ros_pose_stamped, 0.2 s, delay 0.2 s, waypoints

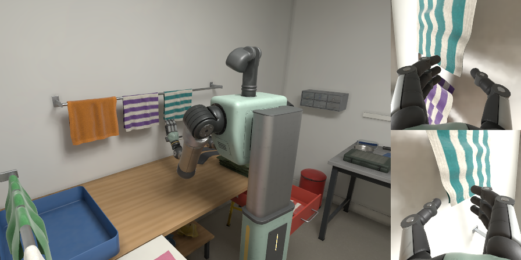R 772 -140 1102, 72 28 64, -60 -23 77, 59, tips 0 -39 145, 23 37 146, 0 38 146, -23 38 146. L 749 65 1097, 76 -3 65, 65 -2 -76, 59, tips 0 39 145, 23 -38 147, 0 -38 146, -23 -38 146. Base. Camera -687 726 1550, 81 -50 -30, -52 -85 1
right_pose: {position: {x: 0.7717, y: -0.1401, z: 1.1022}, orientation: {x: 0.240, y: 0.350, z: 0.748, w: 0.511}}
right_gripper: {position: 0.0591}
right_thumb: {thumb_x: 0.0000, thumb_y: -0.0392, thumb_z: 0.1447}
right_index: {index_x: 0.0230, index_y: 0.0370, index_z: 0.1462}
right_middle: {middle_x: 0.0000, middle_y: 0.0376, middle_z: 0.1463}
right_ring: {ring_x: -0.0230, ring_y: 0.0375, ring_z: 0.1463}
left_pose: {position: {x: 0.7493, y: 0.0652, z: 1.0973}, orientation: {x: -0.289, y: 0.305, z: -0.654, w: 0.630}}
left_gripper: {position: 0.0593}
left_thumb: {thumb_x: 0.0000, thumb_y: 0.0393, thumb_z: 0.1451}
left_index: {index_x: 0.0230, index_y: -0.0378, index_z: 0.1466}
left_middle: {middle_x: 0.0000, middle_y: -0.0378, middle_z: 0.1463}
left_ring: {ring_x: -0.0230, ring_y: -0.0379, ring_z: 0.1465}
base: {forward: 0.0000, left: 0.0000, turn_left: 0.000}

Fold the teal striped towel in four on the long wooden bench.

right_pose: {position: {x: 0.7706, y: -0.1398, z: 1.1015}, orientation: {x: 0.240, y: 0.350, z: 0.747, w: 0.512}}
right_gripper: {position: 0.0586}
right_thumb: {thumb_x: 0.0000, thumb_y: -0.0388, thumb_z: 0.1448}
right_index: {index_x: 0.0230, index_y: 0.0370, index_z: 0.1463}
right_middle: {middle_x: 0.0000, middle_y: 0.0370, middle_z: 0.1464}
right_ring: {ring_x: -0.0230, ring_y: 0.0369, ring_z: 0.1464}
left_pose: {position: {x: 0.7494, y: 0.0641, z: 1.0966}, orientation: {x: -0.289, y: 0.305, z: -0.653, w: 0.629}}
left_gripper: {position: 0.0598}
left_thumb: {thumb_x: 0.0000, thumb_y: 0.0390, thumb_z: 0.1452}
left_index: {index_x: 0.0230, index_y: -0.0373, index_z: 0.1466}
left_middle: {middle_x: 0.0000, middle_y: -0.0374, middle_z: 0.1464}
left_ring: {ring_x: -0.0230, ring_y: -0.0375, ring_z: 0.1465}
